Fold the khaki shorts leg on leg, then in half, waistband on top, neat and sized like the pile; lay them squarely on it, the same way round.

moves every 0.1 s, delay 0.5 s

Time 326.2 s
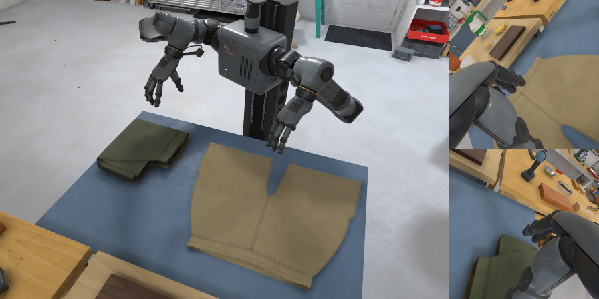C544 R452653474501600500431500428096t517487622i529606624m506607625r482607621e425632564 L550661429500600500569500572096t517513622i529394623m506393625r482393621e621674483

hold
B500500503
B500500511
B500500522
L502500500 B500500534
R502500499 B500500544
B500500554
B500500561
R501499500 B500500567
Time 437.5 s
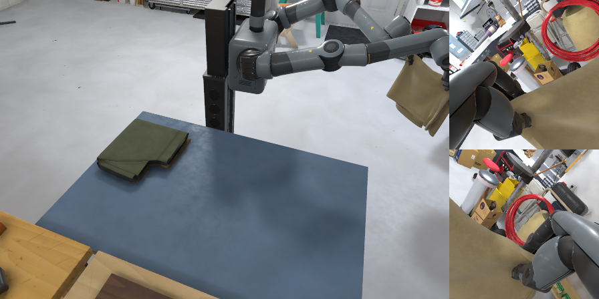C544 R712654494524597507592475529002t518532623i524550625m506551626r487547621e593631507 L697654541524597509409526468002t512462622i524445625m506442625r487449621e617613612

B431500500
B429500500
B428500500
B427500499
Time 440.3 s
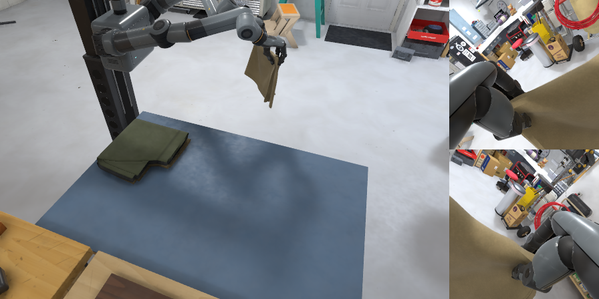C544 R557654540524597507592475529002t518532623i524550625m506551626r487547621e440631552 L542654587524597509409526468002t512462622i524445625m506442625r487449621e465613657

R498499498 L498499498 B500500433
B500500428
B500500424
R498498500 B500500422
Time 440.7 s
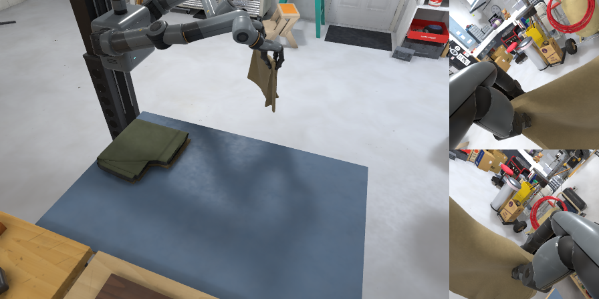C544 R550654525524597505595475522002t517532623i524550625m506551626r487547621e433630546 L539654573525597506406525476002t512462622i524445625m506442625r487449621e468613647

B500500423
B500500426
B500500431
R500499501 B500500439
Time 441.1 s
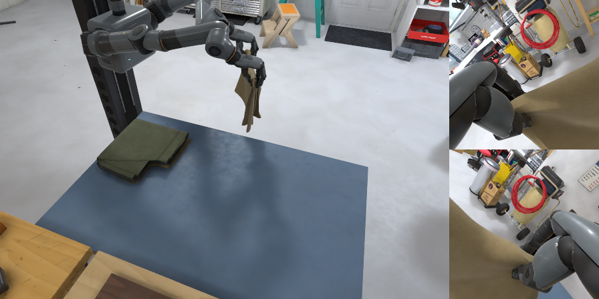C544 R525654489525597500597475502002t517532623i524550625m506551626r487547621e415630533 L525654539526597501403526496002t512462622i524445625m506442625r487449621e470613625

B500500448
R501499502 B500500459
L502499502 B500500471
R502499502 B500500484
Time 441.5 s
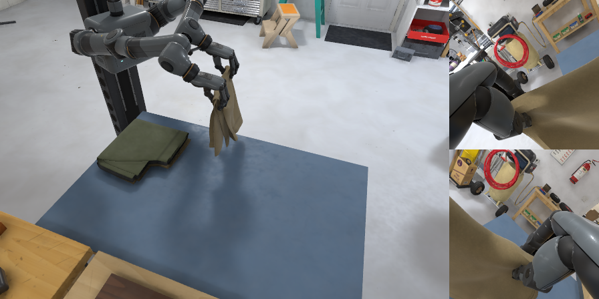C544 R486654453524597494594475478002t517532623i524550625m506551626r487547621e393630525 L498654501525597495405526520002t513462622i524445625m506442625r487449621e468613602

R503499502 L503499503
hold
hold
hold
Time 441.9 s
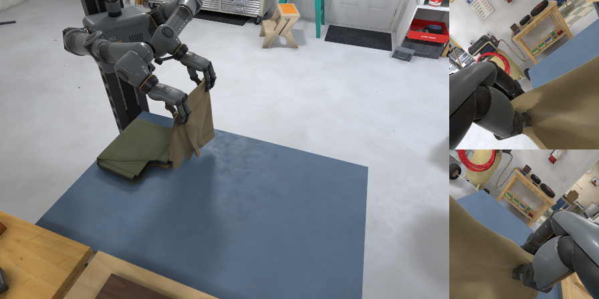C544 R464654440523597491591475466002t516532623i524550625m506551626r487547621e380630522 L481654486525597492409526532002t513462622i524445625m506442625r487449621e464613588

hold
hold
hold
hold
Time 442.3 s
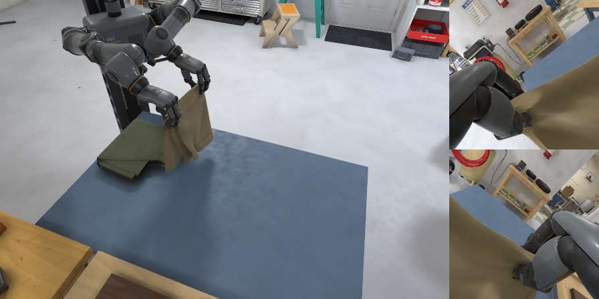C544 R461654438523597491590475465002t516532623i524550625m506551626r487547621e379631522 L480654485524597491409526533002t513462622i524445625m506442625r487449621e464613588

hold
hold
hold
hold
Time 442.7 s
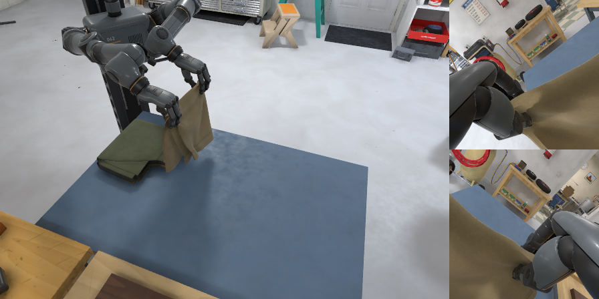C544 R461654438523597491590475465002t516532623i524550625m506551626r487547621e379631522 L480654485524597491409526533002t513462622i524445625m506442625r487449621e464613588

hold
hold
hold
hold
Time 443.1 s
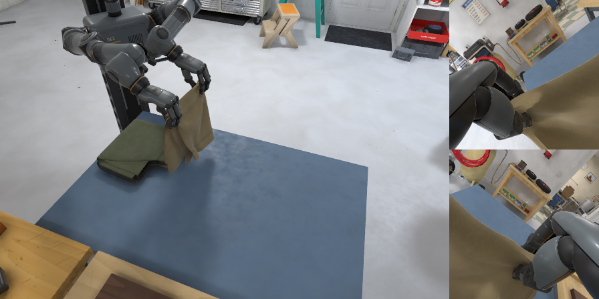C544 R461654438523597491590475465002t516532623i524550625m506551626r487547621e379631522 L480654485524597491409526533002t513462622i524445625m506442625r487449621e464613588

hold
hold
hold
hold
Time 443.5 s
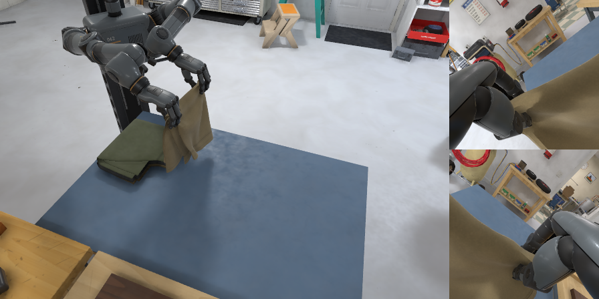C544 R461654438523597491590475465002t516532623i524550625m506551626r487547621e379631522 L480654485524597491409526533002t513462622i524445625m506442625r487449621e464613588

hold
hold
hold
hold
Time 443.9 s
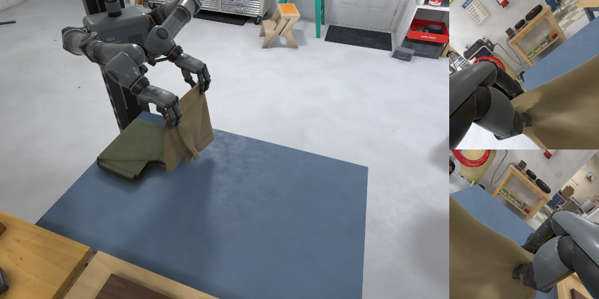C544 R461654438523597491590475465002t516532623i524550625m506551626r487547621e379631522 L480654485524597491409526533002t513462622i524445625m506442625r487449621e464613588

hold
hold
hold
hold
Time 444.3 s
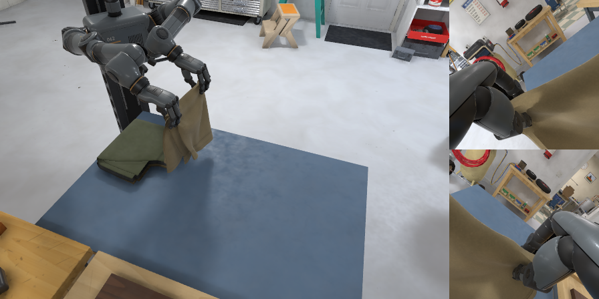C544 R461654438523597491590475465002t516532623i524550625m506551626r487547621e379631522 L480654485524597491409526533002t513462622i524445625m506442625r487449621e464613588

R500504498500500499500 L497506500500501500500
R500510496e483515482 L493513500500502500500
R497514495e472521475 L493516498
R494516495e472518479 L494515497500501500500
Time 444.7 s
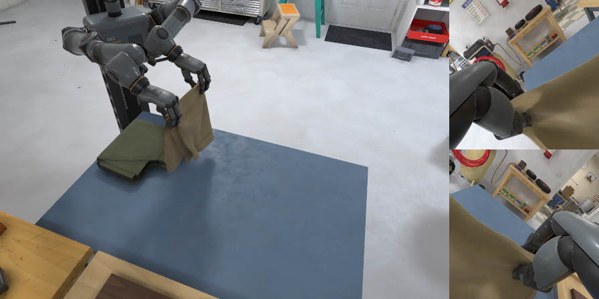C544 R461654438523597491590475465002t516532623i524550625m506551626r487547621e379631522 L480654485524597491409526533002t513462622i524445625m506442625r487449621e464613588

R493515497e478516485 L494514497
R493514499500500499500e480515487 L495514499500501500500
R492514502 L493514501
R491514503 L491514503
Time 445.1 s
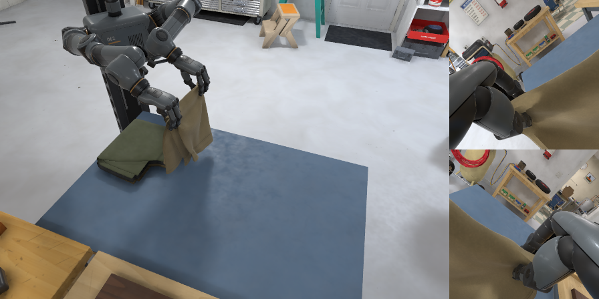C544 R461657437523597491590475465002t516532623i524550625m506551626r487547621e372636516 L478658485524597491410526535002t513462622i524445625m506442625r487449621e464614588

R489514504 L489515504
R489515505 L489515505
R490515505 L490514505
R490514504 L491514504
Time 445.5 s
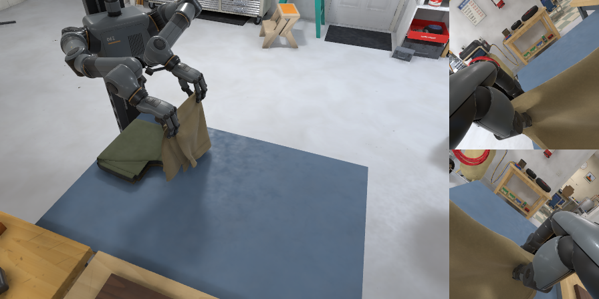C544 R458664436524597490590474465002t516532623i524550625m506551626r487547621e363642509 L476664483524597491410526536002t513462622i524445625m506442625r487449621e464616586

R490514504 L490515504
R489513504 L489514504
R487509505 L487508506e497498499
R485503506e478502497 L485503507
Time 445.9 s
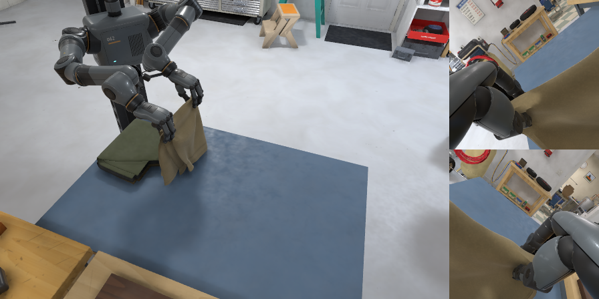C544 R454670438524597490590474465002t516532623i524550625m506551626r487547621e353648506 L471671485524597491410526536002t513462622i524445625m506442625r487449621e465618586

R484500507e477500498 L483500507
R483500507e478500498 L483499507
R484501507 L484500506
R484501506 L484501506
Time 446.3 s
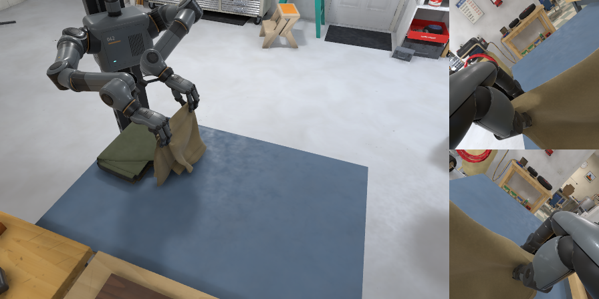C544 R450677439524597490590474465002t516532623i524550625m506551626r487547621e345652504 L467677487524597491410526536002t513462622i524445625m506442625r487449621e465619585

R484501506 L484500507
R485500506 L485500507
R490500504 L490500504
hold
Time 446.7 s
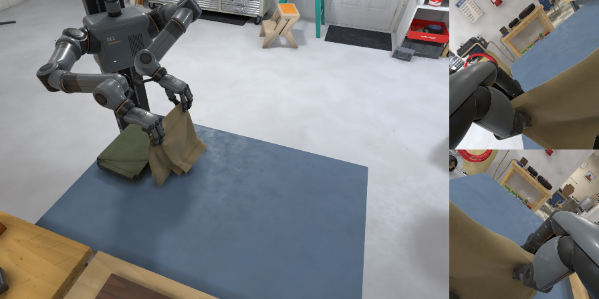C544 R443677442524597490590474465002t516532623i524550625m506551626r487547621e335653503 L460678489524597490410526536002t513462622i524445625m506442625r487449621e463618585

hold
hold
R500499501
hold
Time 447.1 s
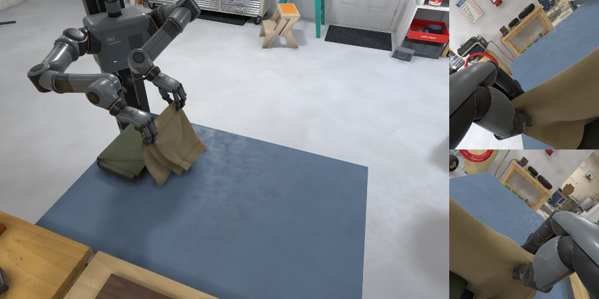C544 R436678445524597490590474465002t516532623i524550625m506551626r487547621e328653503 L453678492524597491410526536002t513462622i524445625m506442625r487449621e462617584

hold
L500499501
hold
hold
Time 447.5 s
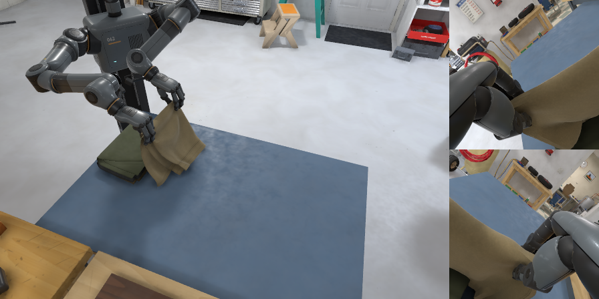C544 R436678445524597490590474465002t516532623i524550625m506551626r487547621e328653503 L453678492524597491410525536002t513462622i524445625m506442625r487449621e462617584

L499499501
hold
hold
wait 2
R493499503500501500500 L493500503
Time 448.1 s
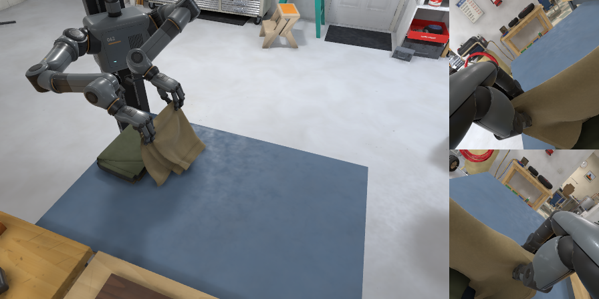C544 R436678445524597490590474465002t516532623i524550625m506551626r487547621e328653503 L453678492524597491410525536002t513462622i524445625m506442625r487449621e462617584

R487500505 L487500506499500499500
R483500506 L483500507
R483499507 L483500507
R484500507 L484500507e494495498
R484501507 L484500507
R483501507 L484501507
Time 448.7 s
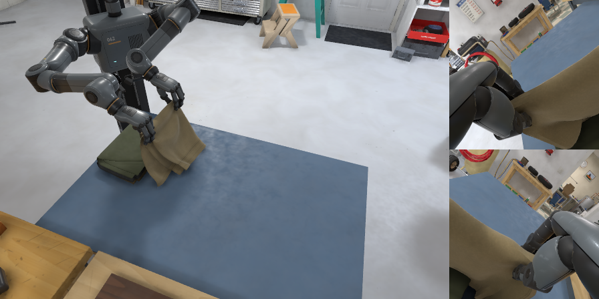C544 R434678445524597490590474464002t516532623i524550625m506551626r487547621e325653504 L452678493524597491410526536002t513462622i524445625m506442625r487449621e462617584

R485500506 L484501506
R491499504 L490499504
R497499502
R499500501501500500500
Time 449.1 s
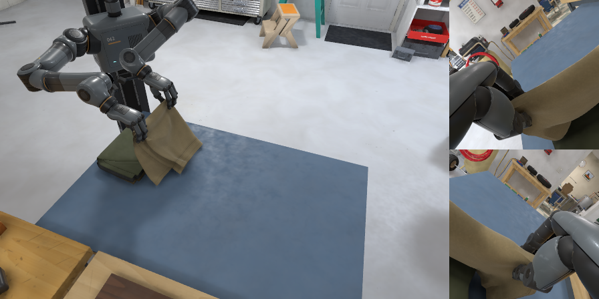C544 R427678448524597490590474464002t516532623i524550625m506551626r487547621e316653505 L445678495525596490410527535002t513462622i524445625m506442625r487449621e459615583

hold
R499499500
hold
hold
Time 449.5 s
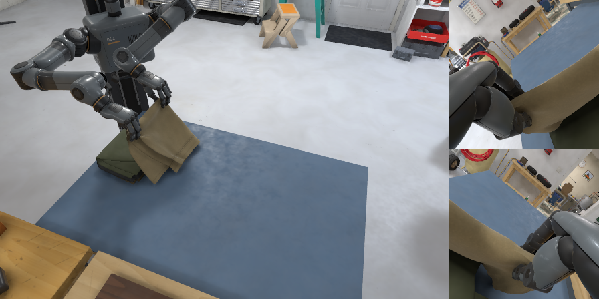C544 R422678450524597490590474464002t516532623i524550625m506551626r487547621e312652506 L439679497525596490410527535002t513462622i524445625m506442625r487449621e458615582

hold
hold
R494499503499500500500 L494499502
R489499505 L489499504501501500500
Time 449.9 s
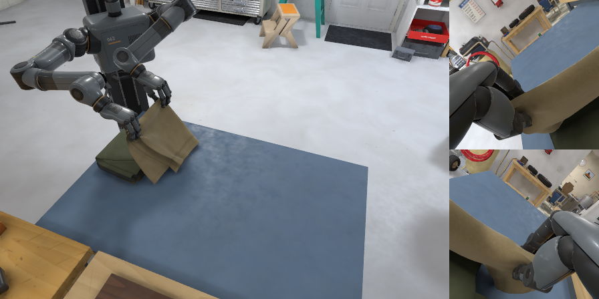C544 R422679450524597491590474464002t516532623i524550625m506551626r487547621e312652506 L439679497525596490410527535002t513462622i524445625m506442625r487449621e458615582

R486498506499499499500 L486499506
R486498505 L486499506500500499500
R487499505 L487499506
R488500505500500499500 L488500505
R487502505 L487502505499500499500
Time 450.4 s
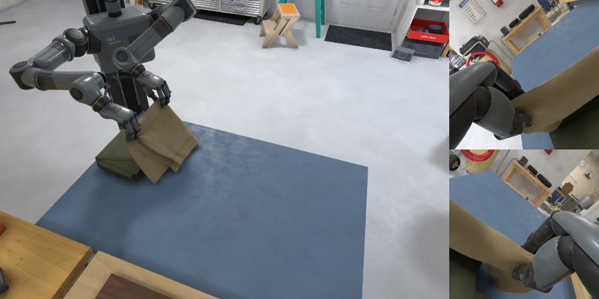C544 R420679451524596490590474464002t516532623i524550625m506551626r487548621e309652507 L437679498525596491411526536002t513462622i524445625m506442625r487449621e457615582

R487505506500500499500 L486505506
R486507506500500498500 L486506506500500499500e491499496
R486507505 L487507506500500499500
R487507505499500499500 L487507505499500498500
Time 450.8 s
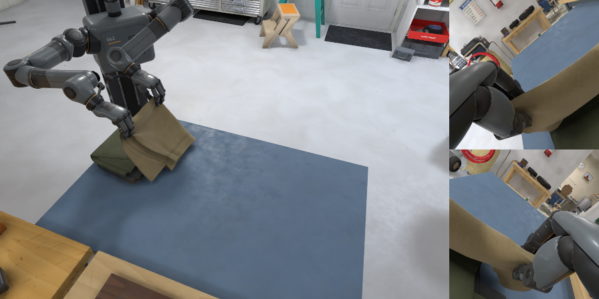C544 R415679453526596489589472465002t516532623i524550625m506551626r487548621e303651509 L432679500525596490411527536002t513462622i524445625m506442625r487449621e455615581

R488507505499500499500 L488508505
R489509505500500498500 L489509505500500499500
R491510504500500498500 L491510505500500498500
R492511504 L491512504499501498500
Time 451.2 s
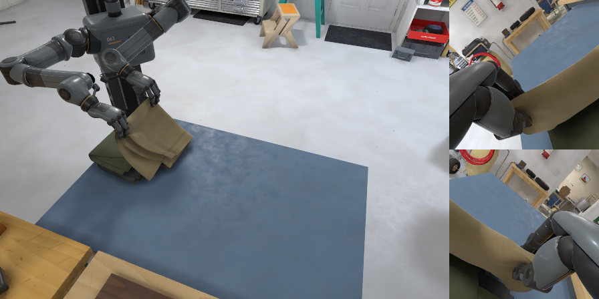C544 R409681455527596489589470465002t516532623i524550625m506551626r487548621e297650513 L426682503527596489411529536002t513462622i524445625m506442625r487449621e452615579

R492511504499500499500e492494506 L492512503
R491511503499500498500 L492511504499500499500
R491511503 L492510504499500498500
R491512504500500498500 L491511504500500498500
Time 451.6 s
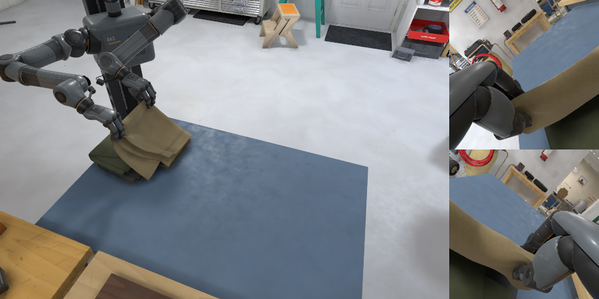C544 R404686457530595488588468465002t516532623i524550625m506551626r487548621e292649516 L421687505530595489412532535002t513462622i524445625m506442625r487449621e449617576

R492510503 L492510503500500498500
R495506502 L495506502
hold
L500500501
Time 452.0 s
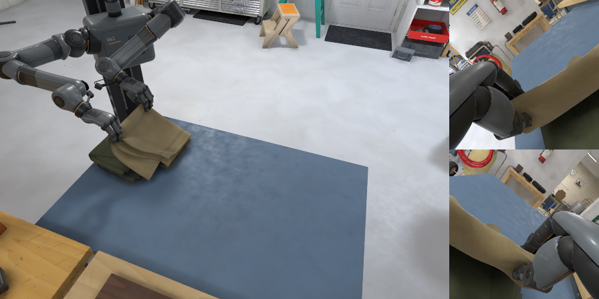C544 R401690458532594487587466465002t516532623i524550625m506551626r487548621e288648518 L418691506532594487413534535002t513462622i524445625m506442625r487449621e446619574

hold
hold
hold
R503495499499500499500 L504494499499500501500
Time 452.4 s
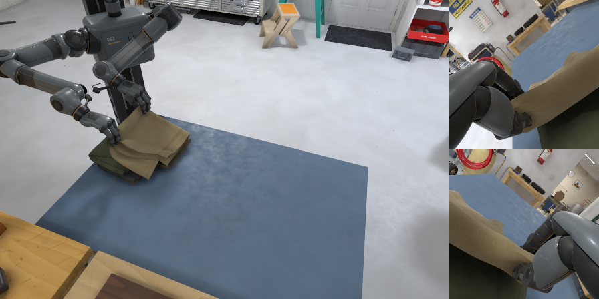C544 R399693459533594487587465465002t516532623i524550625m506551626r487548621e287647520 L416694507534593487414536535002t513462622i524445625m506442625r487449621e444621573

R507491498 L508490497
R509489497 L509488496
R510489497500500501500 L509489497e504492505
R509489497 L509489497e504492505
R508489497 L509489497500500501500e505493505
R509489497 L509489497
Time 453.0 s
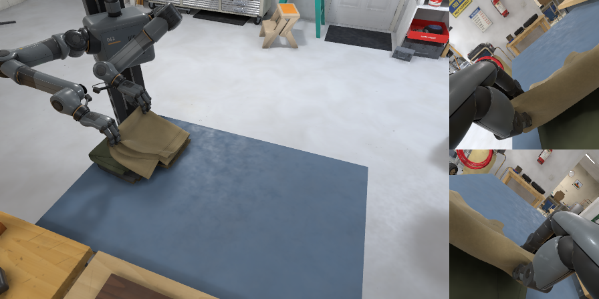C544 R400692459534593486587464466002t516532623i524550625m506551626r487548621e287648519 L417692506533593486413536535002t513462622i524445625m506442625r487449621e445620574

R509489497500500501500 L509489498
R507489498 L506490498
R504490499 L504490498
R503490499 L503490499501500501500
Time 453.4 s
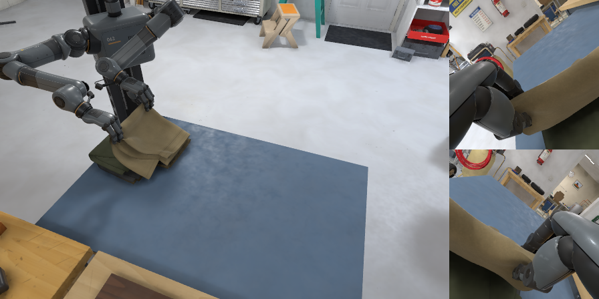C544 R404688457533594487587465465002t516532623i524550625m506551626r487548621e290649517 L421688504532594487413535535002t513462622i524445625m506442625r487449621e448617576

R503491499 L504490499
R504491499500500501500 L505491499
R505490499 L504491499
R504490499 L503491499
